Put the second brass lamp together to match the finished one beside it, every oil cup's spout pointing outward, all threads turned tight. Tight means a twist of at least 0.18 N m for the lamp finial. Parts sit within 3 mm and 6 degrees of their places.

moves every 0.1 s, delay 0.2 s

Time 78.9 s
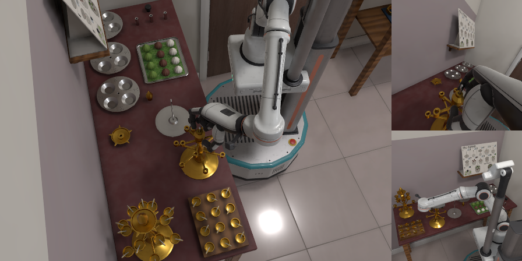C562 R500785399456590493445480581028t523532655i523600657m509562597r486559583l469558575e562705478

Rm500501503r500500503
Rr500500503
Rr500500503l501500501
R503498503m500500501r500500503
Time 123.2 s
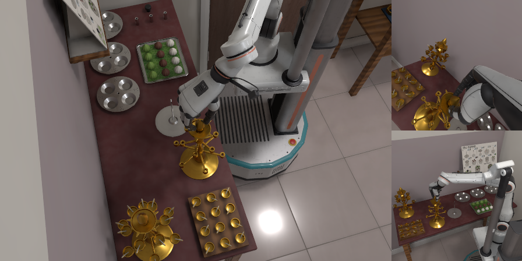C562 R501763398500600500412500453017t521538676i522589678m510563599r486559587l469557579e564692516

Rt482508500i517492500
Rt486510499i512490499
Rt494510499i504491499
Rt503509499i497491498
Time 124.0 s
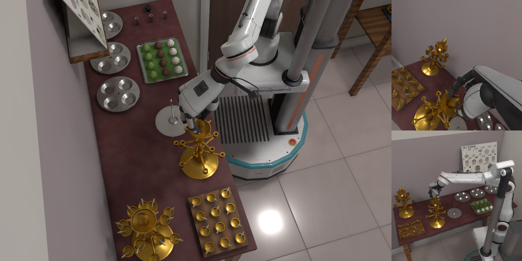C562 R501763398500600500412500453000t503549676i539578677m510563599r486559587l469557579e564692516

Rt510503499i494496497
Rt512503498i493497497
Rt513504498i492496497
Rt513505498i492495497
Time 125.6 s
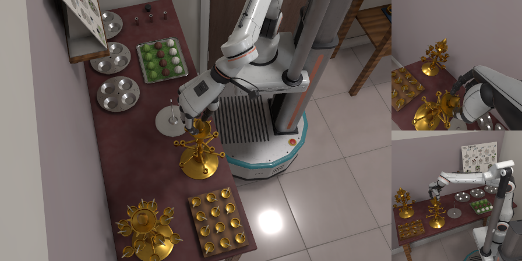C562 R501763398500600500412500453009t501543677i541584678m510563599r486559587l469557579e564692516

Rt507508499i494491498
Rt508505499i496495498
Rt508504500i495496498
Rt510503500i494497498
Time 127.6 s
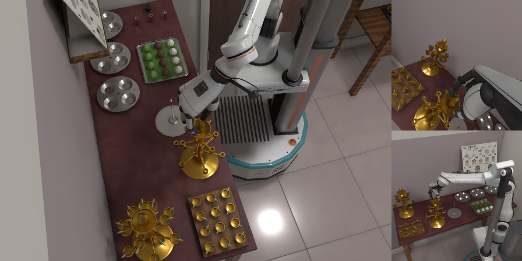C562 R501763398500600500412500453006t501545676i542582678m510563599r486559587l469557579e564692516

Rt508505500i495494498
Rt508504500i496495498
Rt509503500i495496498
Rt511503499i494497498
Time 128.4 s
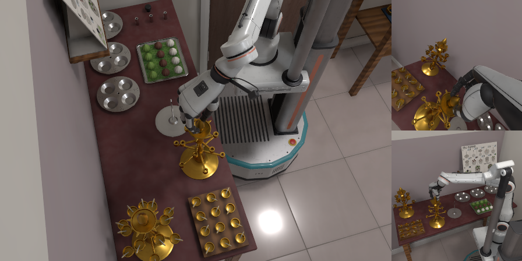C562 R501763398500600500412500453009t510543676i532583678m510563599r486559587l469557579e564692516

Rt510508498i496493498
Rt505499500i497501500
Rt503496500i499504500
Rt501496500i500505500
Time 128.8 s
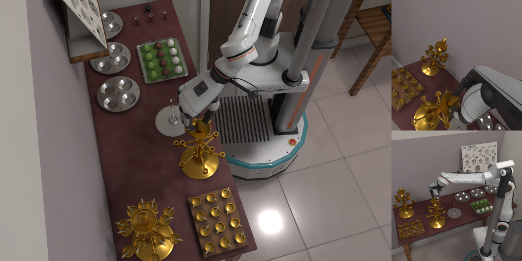C562 R501763398500600500412500453013t518540676i523586678m510563599r486559587l469557579e564692516

Rt495498500i505503500
Rt487502500i512499500
Rt482507500i517493500
Rt485510500i515491500
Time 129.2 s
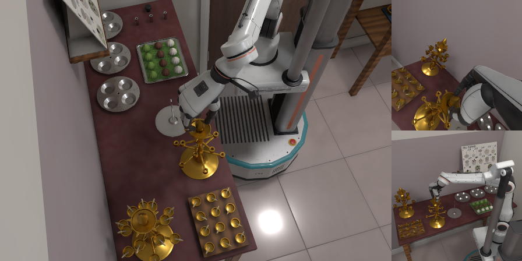C562 R501763398500600500412500453020t518536676i525591678m510563599r486559587l469557579e564692516

Rt493510499i507491499
Rt502510499i499491498
Rt507509499i494490498
Rt508506500i494493499
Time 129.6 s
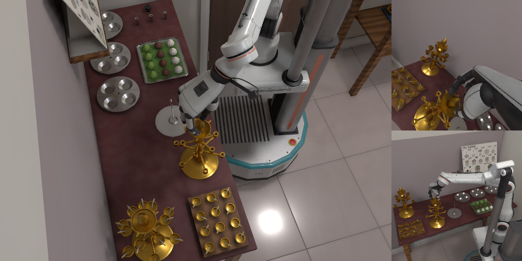C562 R501763398500600500412500453006t501545676i542582678m510563599r486559587l469557579e564692516

Rt508504500
Rt509504500i495496498
Rt510503499i494497497
Rt512503499i493497498
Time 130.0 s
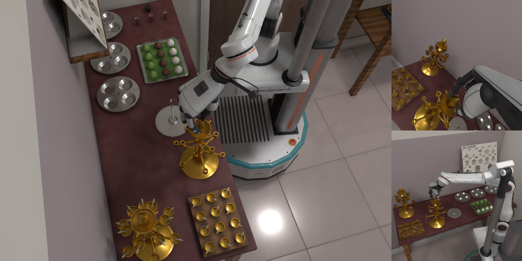C562 R501763398500600500412500453002t503548676i538578678m510563599r486559587l469557579e564692516

Rt513504499i492496498
Rt513505498i492495497
Rt512507498i493494497
Rt511508498i495493498
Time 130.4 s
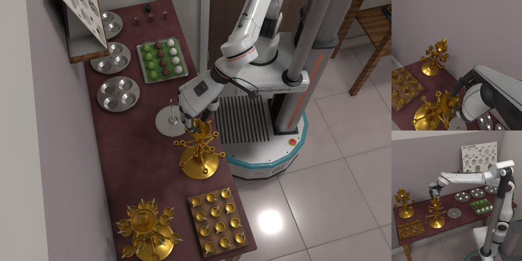C562 R501763398500600500412500453010t510543677i531583678m510563599r486559587l469557579e564692516

Rt505500500i496501500
Rt503497500i498503500
Rt502496500i500505500
Rt498497500i503503500
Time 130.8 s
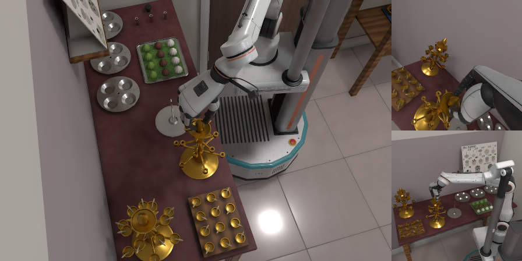C562 R501763398500600500412500453014t519540677i523587678m510563599r486559587l469557579e564692516

Rt491500500i510501500
Rt483505500i515495500
Rt483509500i516491500
Rt489510499i510491499
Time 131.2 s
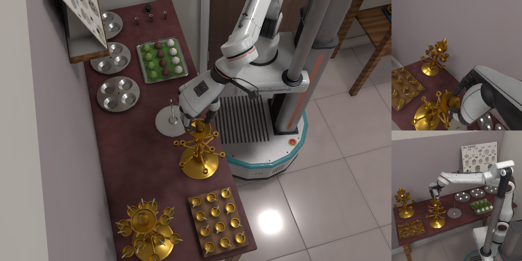C562 R501763398500600500412500453019t514537677i529590678m510563599r486559587l469557579e564692516

Rt499510499i502491499
Rt506510499i496491498
Rt508509499i494491498
Rt508505500i495495499
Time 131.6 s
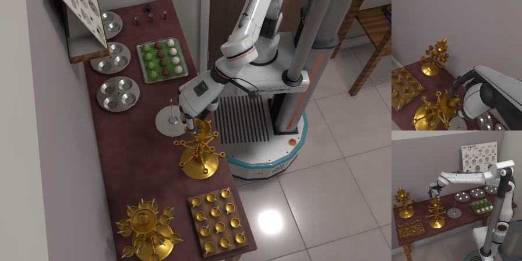C562 R501763398500600500412500453002t502548676i541579677m510563599r486559587l469557579e564692516

Rt508504500i495496498
Rt510503500i495496498
Rt511503499i494497497
Rt512504498i492497497
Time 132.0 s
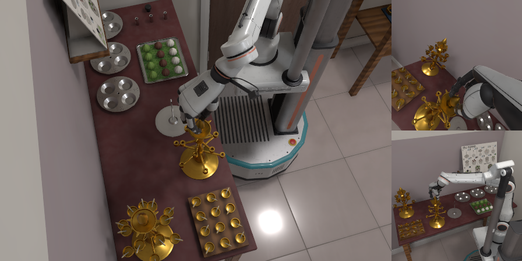C562 R501763398500600500412500453003t504547676i537579678m510563599r486559587l469557579e564692516

Rt513504498i492496497
Rt513506498i492495498
Rt512507498i494493498
Ri496493498
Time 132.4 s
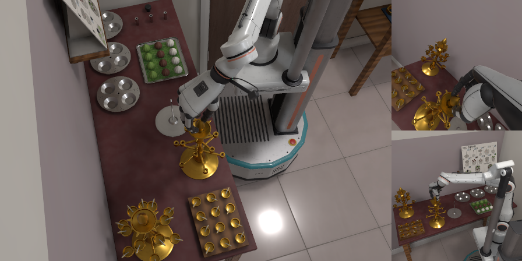C562 R501763398500600500412500453011t511542676i530585678m510563599r486559587l469557579e564692516

Rt504499500i497502500
Rt502496500i499505500
Rt500496500i501505500
Rt494498500i507502500
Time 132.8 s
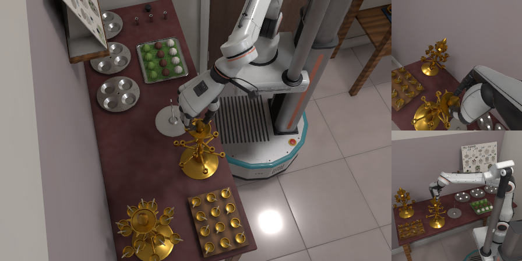C562 R501763398500600500412500453014t520540676i522587678m510563599r486559587l469557579e564692516

Rt486503500i514497500
Rt482508500i517492500
Rt486510500i513490500
Rt495510499i505491499
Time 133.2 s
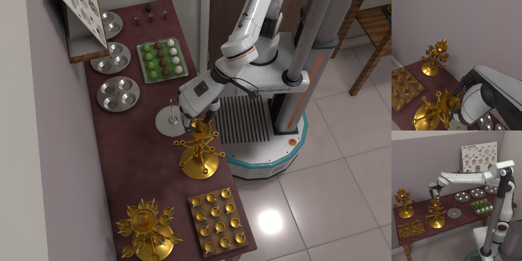C562 R501763398500600500412500453019t514537676i530590678m510563599r486559587l469557579e564692516

Rt503510499i497491498
Rt508509499i494491498
Rt508505500i495494499
Rt508504500i496495499
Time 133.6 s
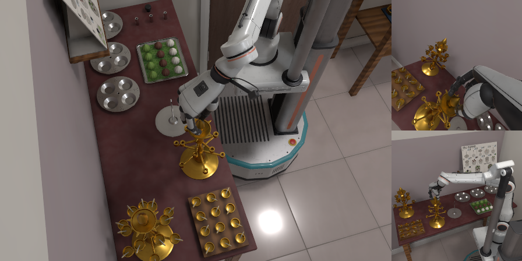C562 R501763398500600500412500453002t502548676i541578677m510563599r486559587l469557579e564692516

Rt509504500i495496498
Rt511503499i494497497
Rt512503499i493497497
Rt513504498i492496497
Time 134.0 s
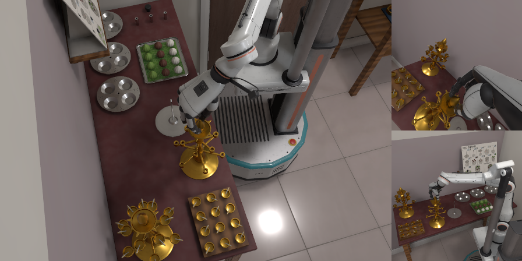C562 R501763398500600500412500453004t505547676i537580678m510563599r486559587l469557579e564692516

Rt513505498i492495498
Rt512507498i492494498
Rt511508498
Rt505500500i496501500
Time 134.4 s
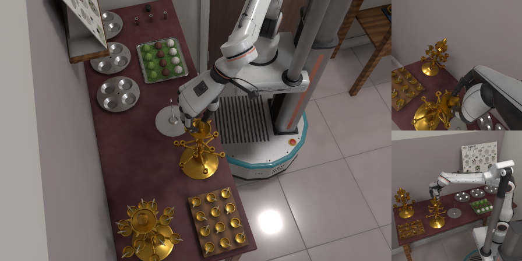C562 R501763398500600500412500453012t515541676i527585678m510563599r486559587l469557579e564692516

Rt503497500i499504500
Rt502496500i500505500
Rt496497500i504503500
Rt488501500i511499500
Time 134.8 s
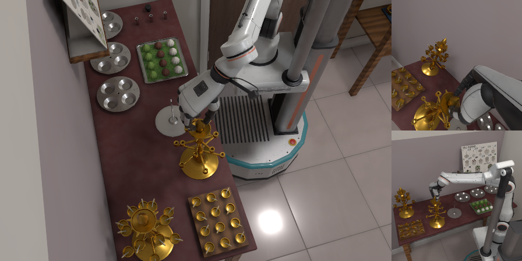C562 R501763398500600500412500453016t520539677i522588678m510563599r486559587l469557579e564692516

Rt482506500i516494500
Rt484510500i516491500
Rt491510499i508491499
Rt501510499i500491498
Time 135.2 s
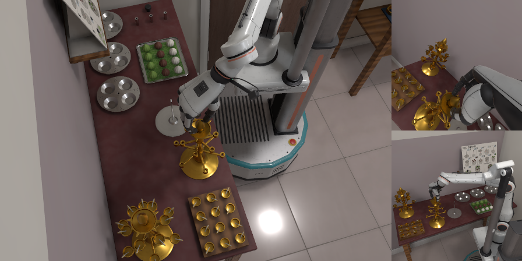C562 R501763398500600500412500453017t509538677i533588678m510563599r486559587l469557579e564692516

Rt507509499i495491498
Rt507508499i494492498
Rt508504500i496495499
Rt508504500i495496498
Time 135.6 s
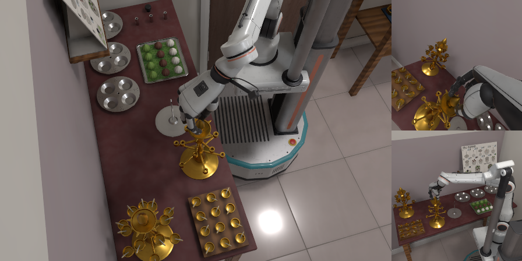C562 R501763398500600500412500453000t503549676i540578677m510563599r486559587l469557579e564692516

Rt510503500i494497498
Rt511503499i493497498
Rt513503499i493496498
Rt513505498i492495497
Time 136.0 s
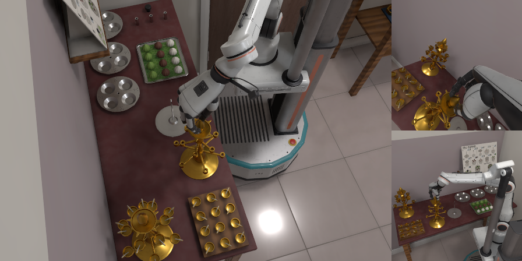C562 R501763398500600500412500453005t506546676i535581678m510563599r486559587l469557579e564692516

Rt513506498i492495497
Rt512508498i494493497
Ri497493498
Rt504498500i498503500
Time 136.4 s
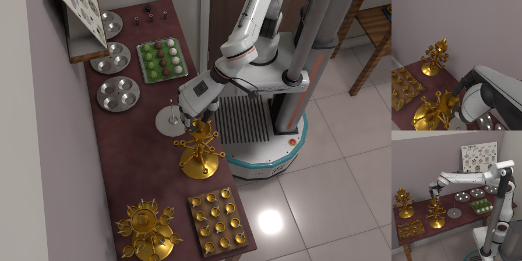C562 R501763398500600500412500453012t515541676i526586678m510563599r486559587l469557579e564692516

Rt502495500i499505500
Rt499496500i502504500
Rt492499500i508501500
Rt485504500i515496500
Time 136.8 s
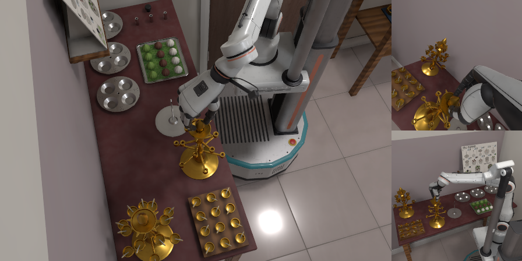C562 R501763398500600500412500453017t521538677i522589678m510563599r486559587l469557579e564692516

Rt482509500i517492500
Rt487510500i511491500
Rt496510499i503491499
Rt504510499i496491498
